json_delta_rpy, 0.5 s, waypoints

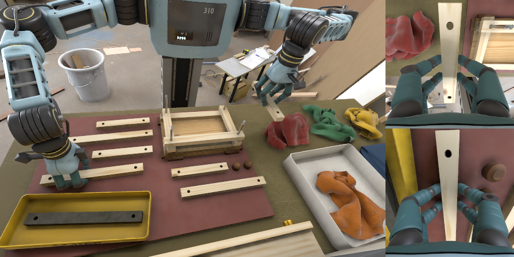R 511 -385 28, 0 0 -100, -100 -2 0, 21, tips 18 -19 130, 19 18 130, -19 19 130, -19 -19 131. L 377 214 181, 0 0 -100, 2 -100 0, 20, tips 19 18 131, 19 -19 131, -19 -19 131, -19 18 130. Base. Camera 790 -162 551, -62 20 -76, 17 98 12

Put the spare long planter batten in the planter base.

{"right": {"position": {"x": 0.2, "y": 0.1, "z": 30.2}, "grip": 0.05, "thumb": {"thumb_x": 0.0, "thumb_y": 12.6, "thumb_z": -4.0}, "index": {"index_x": 0.0, "index_y": -19.1, "index_z": -7.2}, "middle": {"middle_x": 0.0, "middle_y": -18.9, "middle_z": -7.1}, "ring": {"ring_x": 0.0, "ring_y": 20.2, "ring_z": -7.9}}, "left": {"position": {"x": 0.0, "y": -0.1, "z": 0.2}, "grip": 0.05, "thumb": {"thumb_x": 0.0, "thumb_y": -14.0, "thumb_z": -5.1}, "index": {"index_x": 0.0, "index_y": 20.6, "index_z": -8.9}, "middle": {"middle_x": 0.0, "middle_y": 19.9, "middle_z": -8.0}, "ring": {"ring_x": 0.0, "ring_y": -19.4, "ring_z": -8.0}}, "base": {"forward": 0.1, "left": 0.0, "turn_left": 0.0}}
